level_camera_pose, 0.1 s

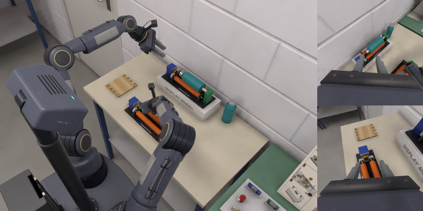R -51 1054 859, -34 70 62, 88 0 48, 58. L 26 849 1008, 70 71 8, -5 16 -99, 34. Base. Camera 1176, 1 78 63, 100 -1 0
R487763465466570562588500548058 L507712502570571508495516401034 B500500500

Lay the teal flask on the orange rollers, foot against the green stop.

R497763455476571567594500534058 L510716496574566514502518402034
